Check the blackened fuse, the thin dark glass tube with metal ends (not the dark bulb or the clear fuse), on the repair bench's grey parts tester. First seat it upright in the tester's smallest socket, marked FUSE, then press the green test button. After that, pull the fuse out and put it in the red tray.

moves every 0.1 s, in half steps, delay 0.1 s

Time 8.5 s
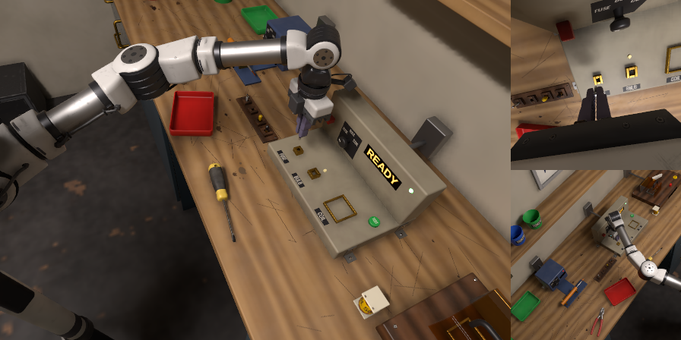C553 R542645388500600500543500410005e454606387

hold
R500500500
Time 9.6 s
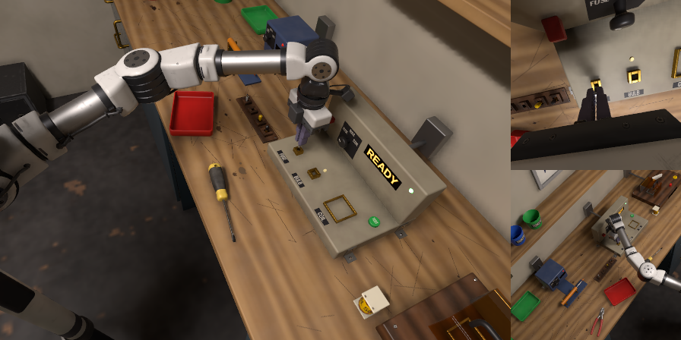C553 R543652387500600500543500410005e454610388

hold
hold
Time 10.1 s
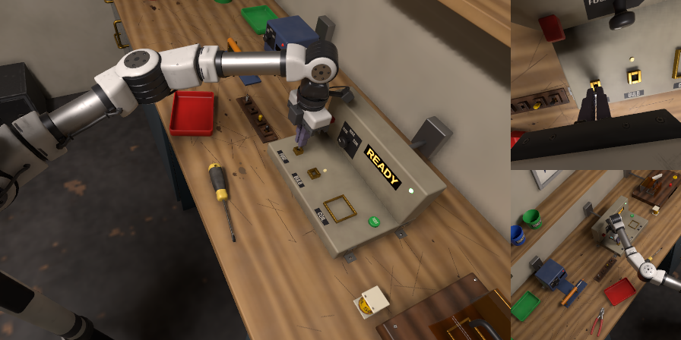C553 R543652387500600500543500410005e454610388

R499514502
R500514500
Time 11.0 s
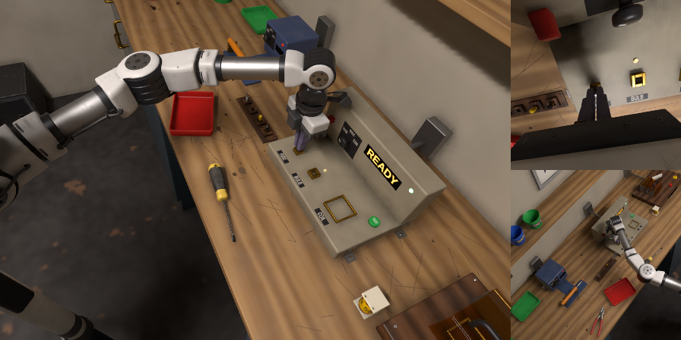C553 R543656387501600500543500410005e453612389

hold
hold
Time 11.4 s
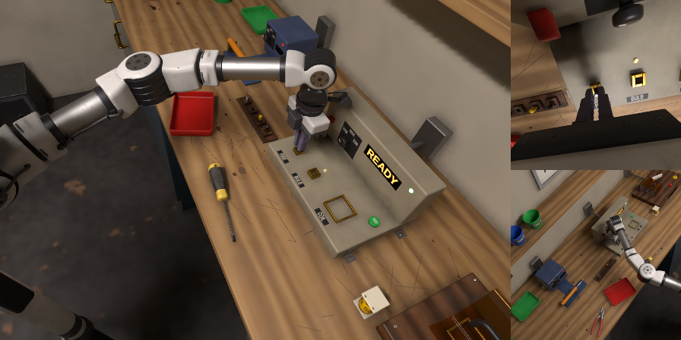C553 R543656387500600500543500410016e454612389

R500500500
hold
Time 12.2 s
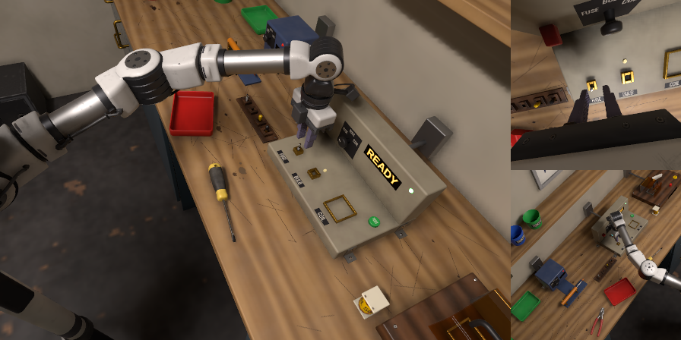C553 R545648384502600501543500410026e455608386

R566494422508508481500
R570502417509508478500
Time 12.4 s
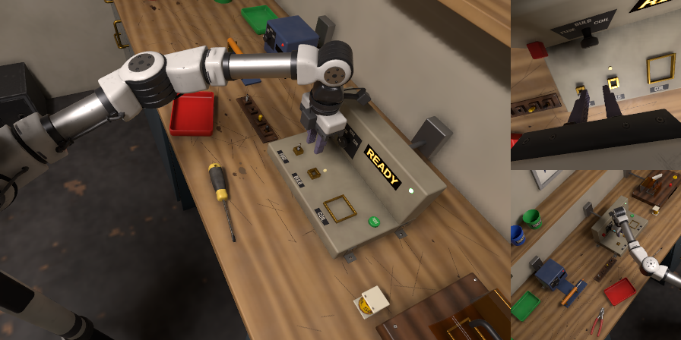C553 R551647377507600503540500408026e458607382

R570504417508510475500
R572504418508510473500
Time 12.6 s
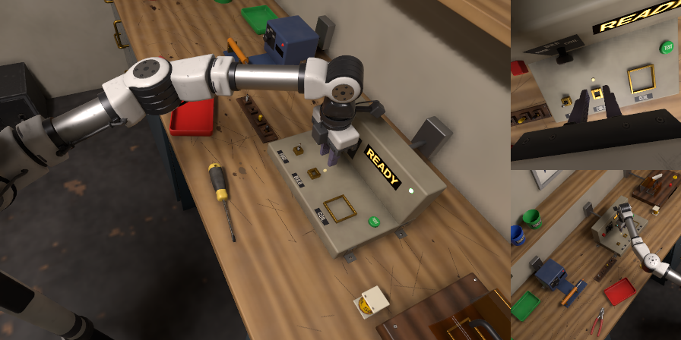C553 R559647368515599506537500407026e462607377

R572504418510510474500
R570504415510510474500
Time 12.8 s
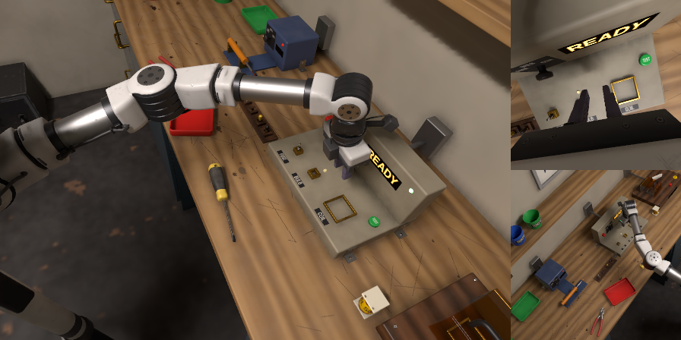C553 R567647360525597508534499406026e464607373

R570506417508510475500
R569510421507508479500
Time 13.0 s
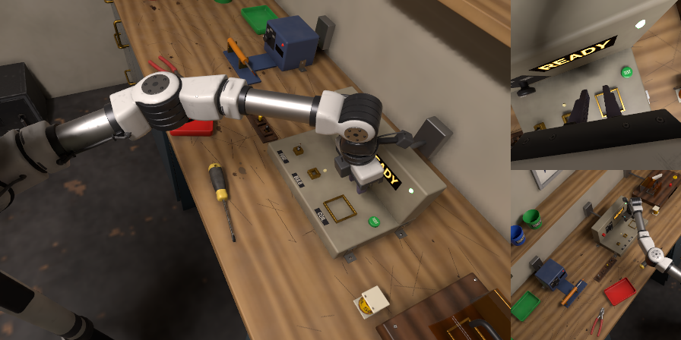C553 R574648351534594511530500405026e467608368

R557518432505506485500
R538526451
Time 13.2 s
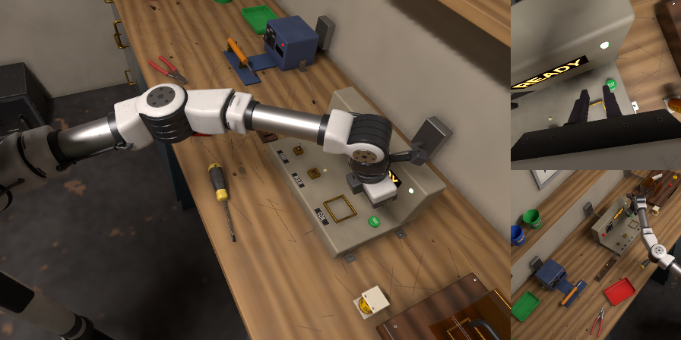C553 R581649343540591512527500404026e471609361

R522526476
R509514490
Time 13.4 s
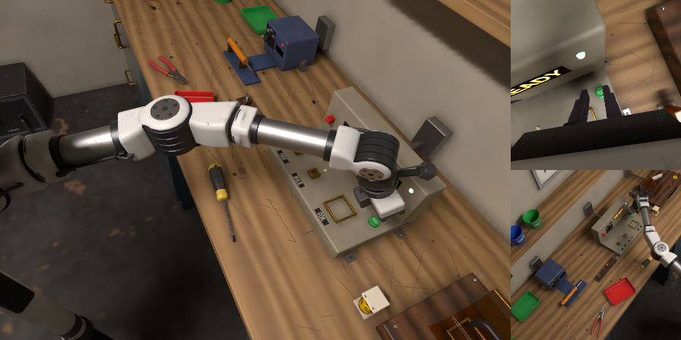C553 R584652338542590512527500404026e473611355

hold
hold
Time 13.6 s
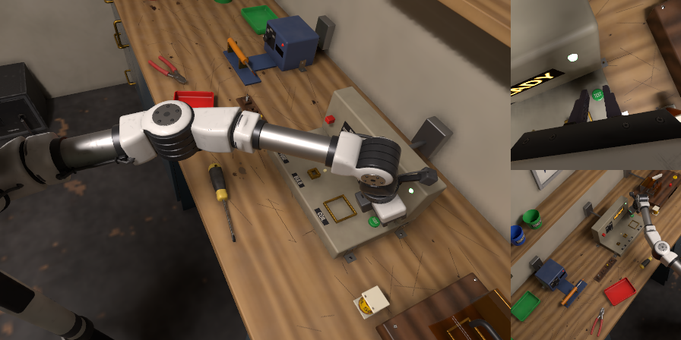C553 R585653338542590512526500404026e474612353

hold
hold
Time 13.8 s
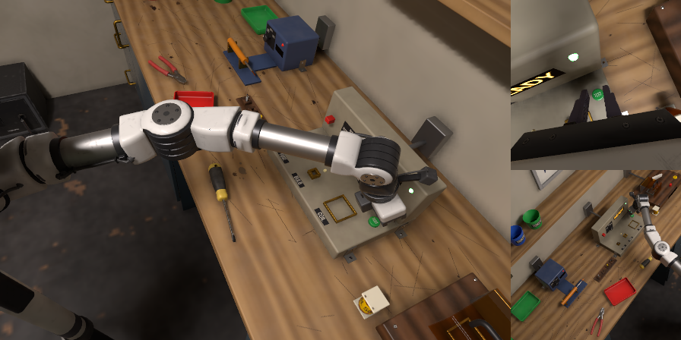C553 R585653338542590512526500404026e474612353

R500508500500500500474
R500516500
R499522502
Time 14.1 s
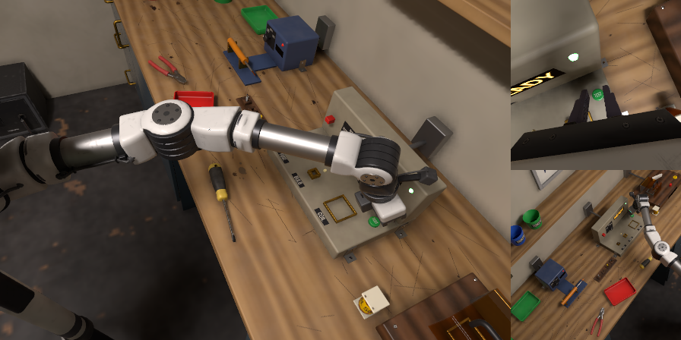C553 R585653338542590512526500404026e474612353

R500520500
R500518500
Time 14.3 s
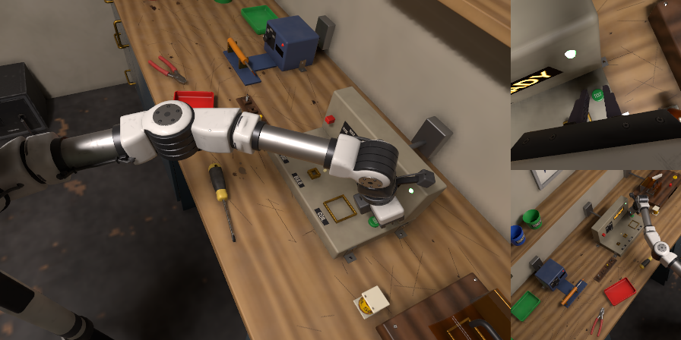C553 R585656338542590512526500404025e474613354

R500518500
R502514501
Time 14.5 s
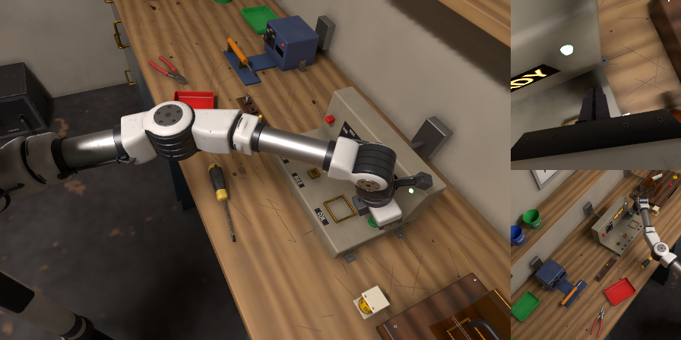C553 R585657338542590512526500404000e474614354

R500510500
R500508500
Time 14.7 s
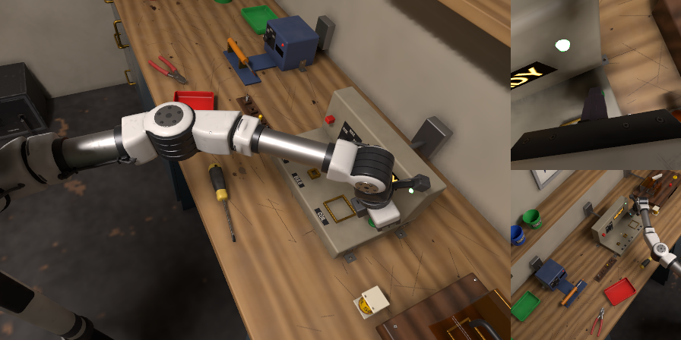C553 R585659338542590512526500404000e474615354

R500506500
hold
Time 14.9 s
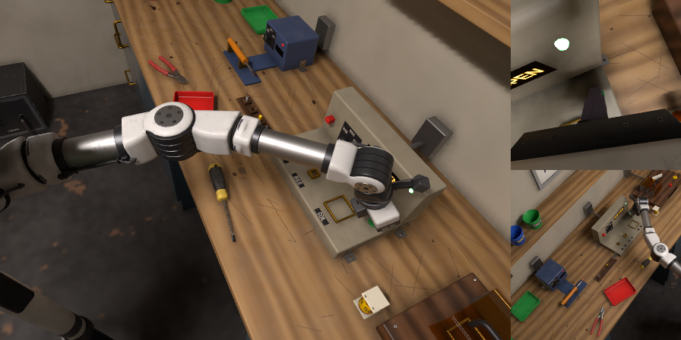C553 R585659338542590512526500404000e474615355

hold
R499478502499500502526
R494452506499498504500
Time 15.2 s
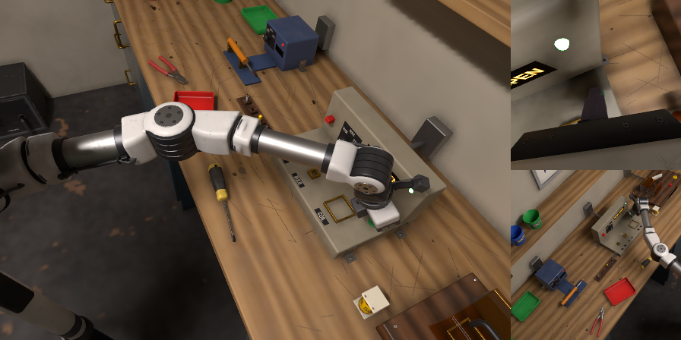C553 R585659338542590512526500404000e474615355

R478440523496496507500
R459450544494494513500
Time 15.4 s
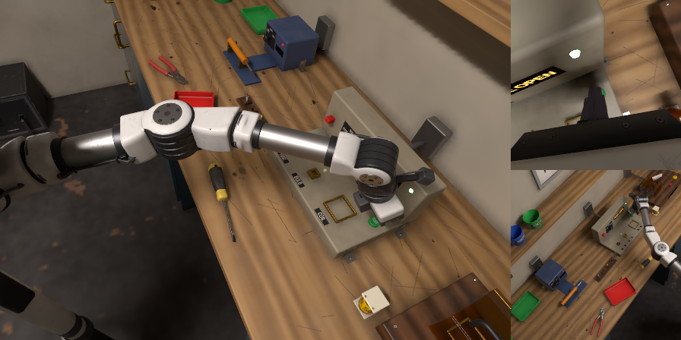C553 R584653339541591511527500404006e474612354

R443468568494494519500
R433486582493492523500
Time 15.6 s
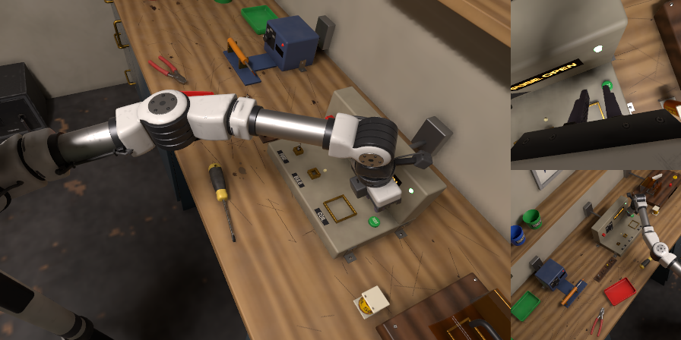C553 R579648344536593510530499405026e472609357

R427494588490490524500
R425496588490490526500
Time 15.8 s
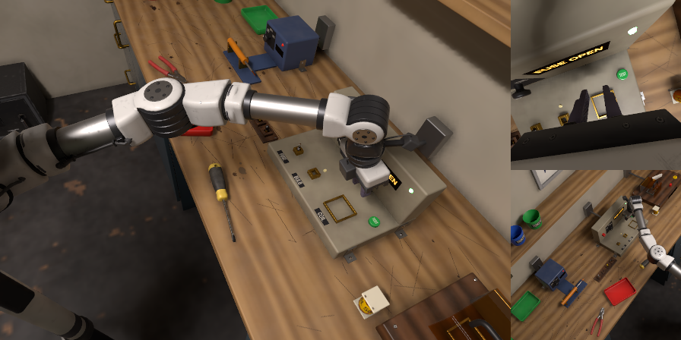C553 R572647353528596509533499406026e469608363

R425496588491490529500
R425496586492490527500
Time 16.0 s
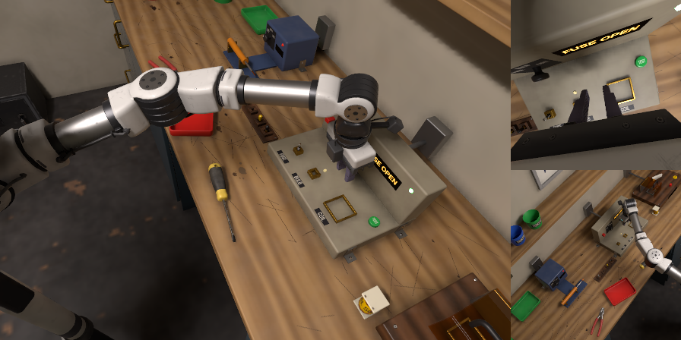C553 R564647362518598506536499407026e466607369

R425496588490490524500
R427498588492492520500
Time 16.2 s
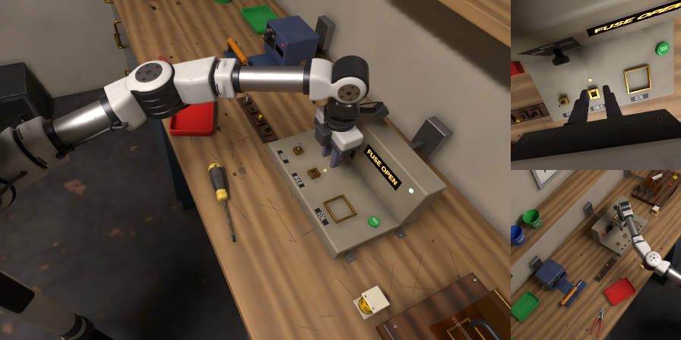C553 R556646371509600503540499408026e463606374

R436510578495496515500
R449524562498498508500e464520554
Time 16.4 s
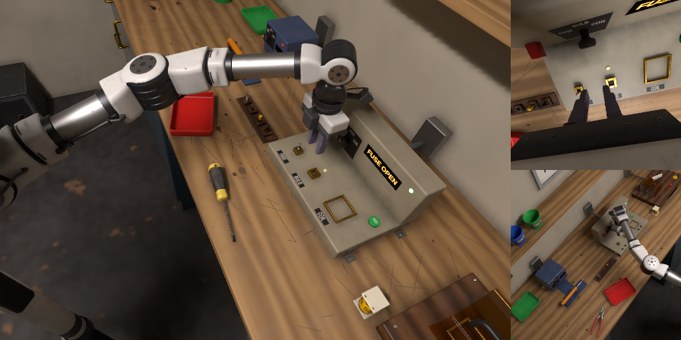C553 R548646380503600500542499409026e460606380

R469534539
R486540517
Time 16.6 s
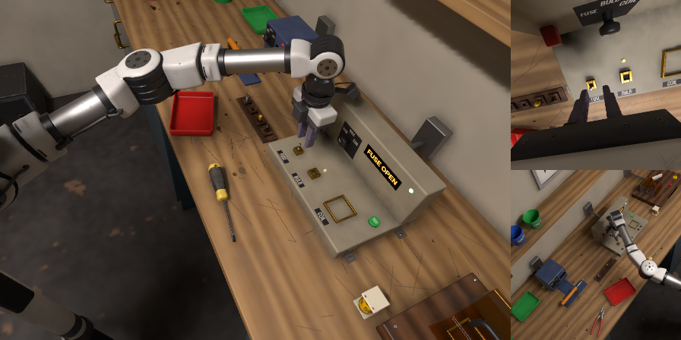C553 R544649386501600500543499410026e456608385

R497538503
R500532500
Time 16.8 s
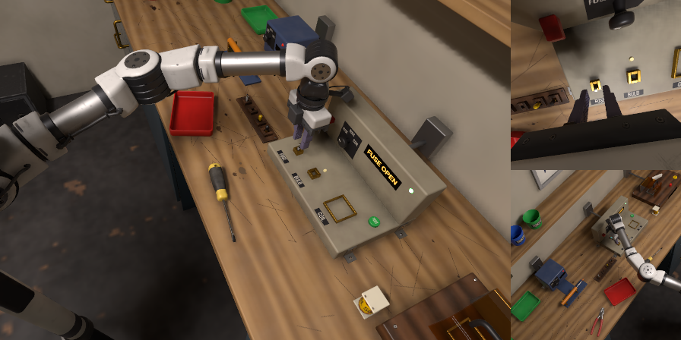C553 R543653387501600500543499410026e454610388

hold
R500506500
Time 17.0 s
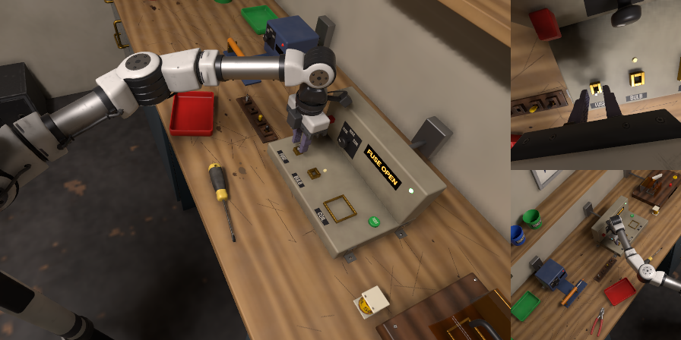C553 R543656387500600500543500410026e454612389

R500500500
hold
hold
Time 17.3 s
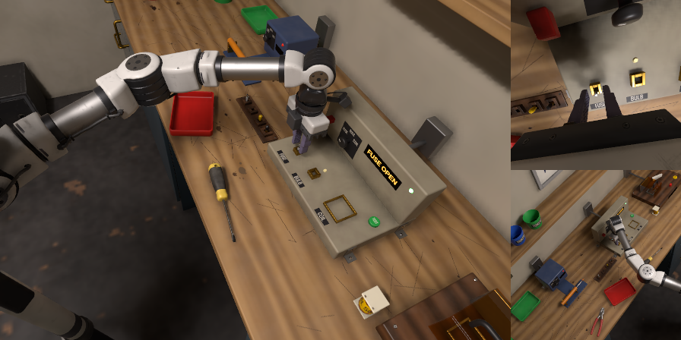C553 R543656387500600500543500410026e453613389

R500500500500500500474
hold
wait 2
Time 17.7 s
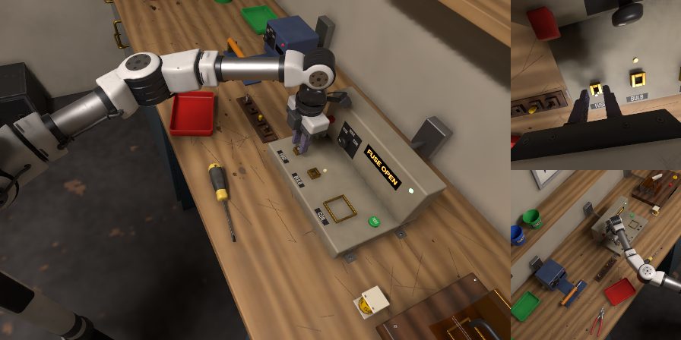C553 R543656387501600500543500410026e453613389

hold
hold
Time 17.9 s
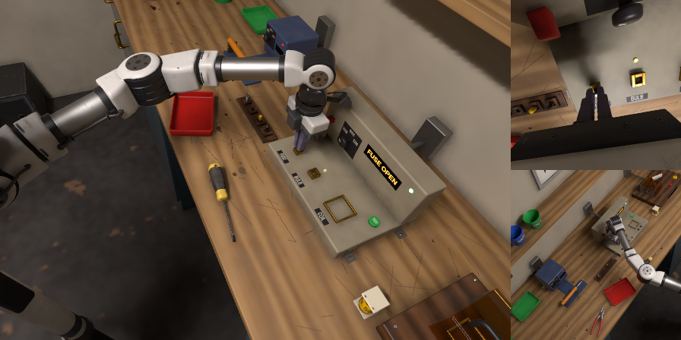C553 R543656387501600500543500410005e453613389

R500492500
R500476500
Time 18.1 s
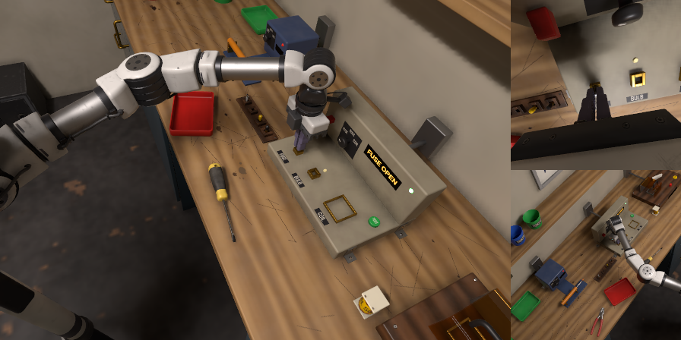C553 R543656387501600500543500410005e453613389

R492462504
R482454509
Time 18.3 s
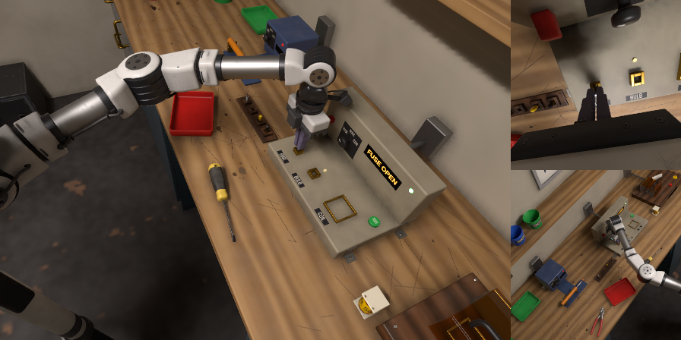C553 R543654387500600500543500410005e454612389

R460460521
R432476536
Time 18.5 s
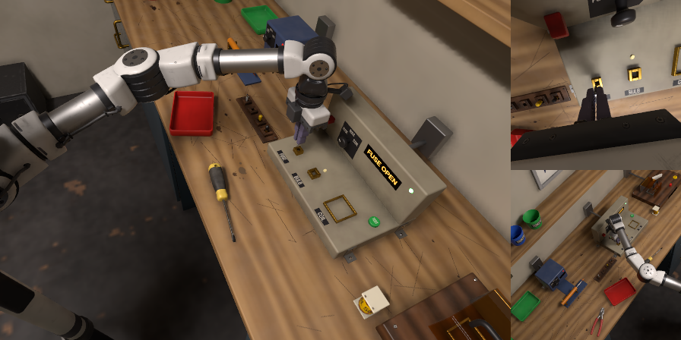C553 R541649388501600500543500410005e452609390

R414490547499500502500
R407498549
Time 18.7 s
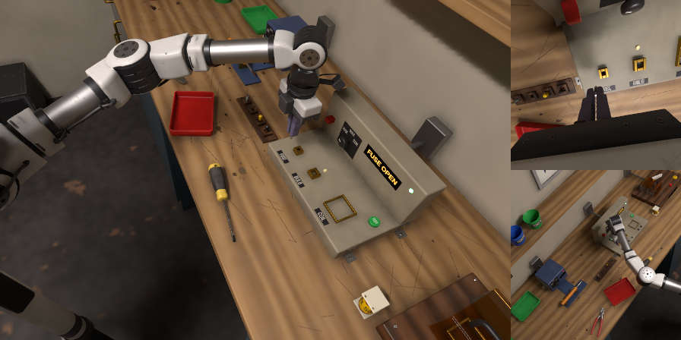C553 R535647391501600500543500410005e446608395

R405502548
R405502550e404492552
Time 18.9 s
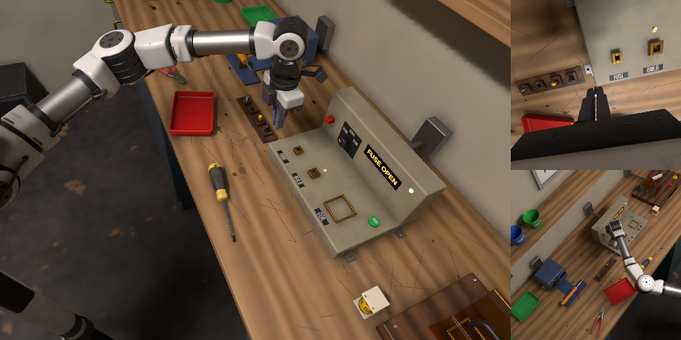C553 R525646396500600500543500410005e437608402

R404502552e401480543
R405502550
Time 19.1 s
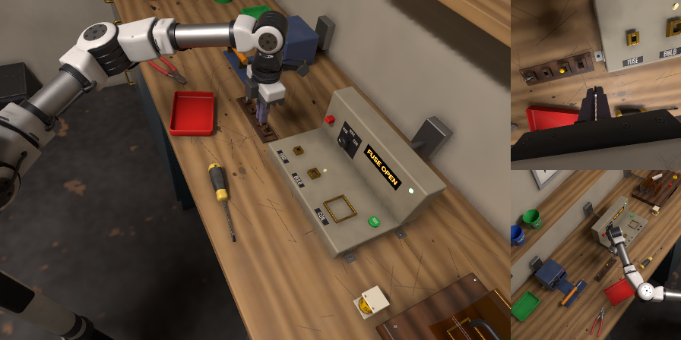C553 R515646401500600500543500410005e427607408

R405504550
R405504550
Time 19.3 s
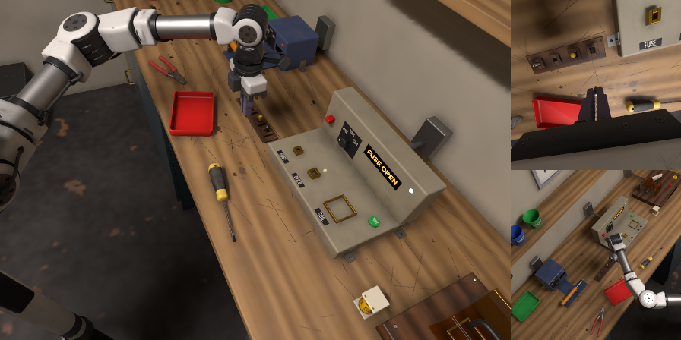C553 R505647407500600500543500410005e416605412

R405504550
R405506548501500503500
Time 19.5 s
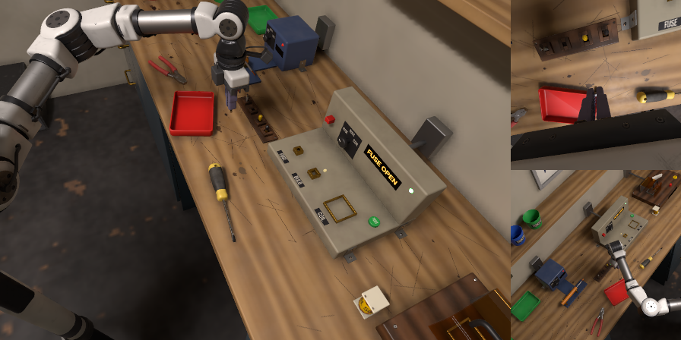C553 R495647412500600500543500410005e406606415

R410514547
R414528547
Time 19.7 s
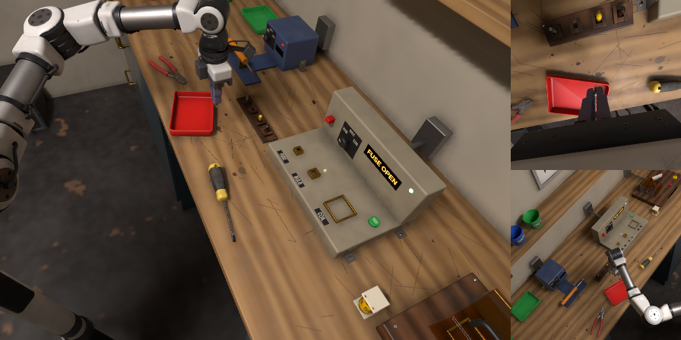C553 R485647417500600500543500410005e396607417

R429544539
R455560524
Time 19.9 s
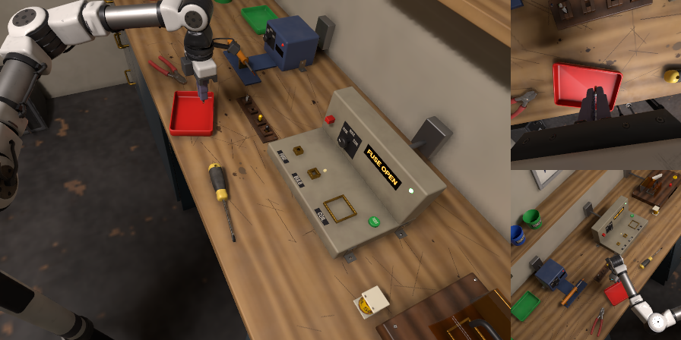C553 R475650422500600500543500410005e387609417

R480562511500500500500
R494550505
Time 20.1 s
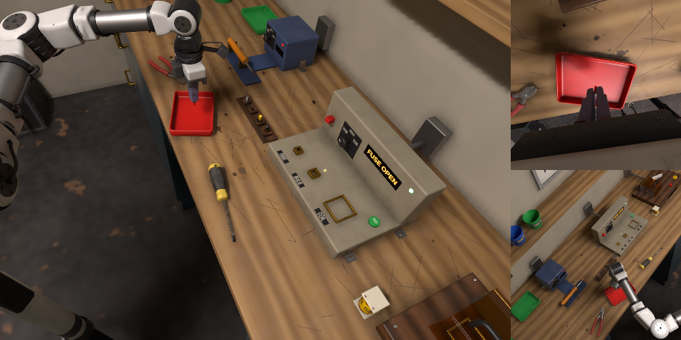C553 R470656424499600500543500410005e382612418

R499536502
R500524500
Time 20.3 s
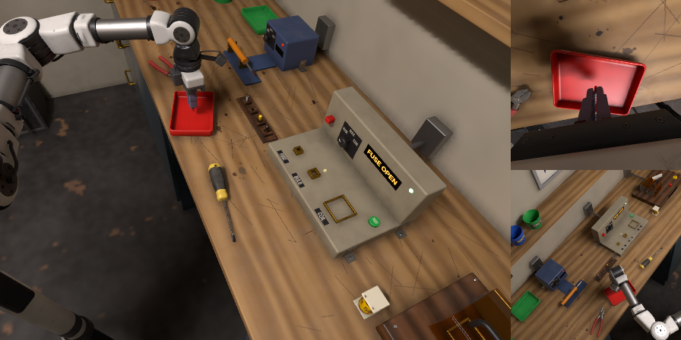C553 R469662425500600500543500410005e380615418

R498514499
R500506500
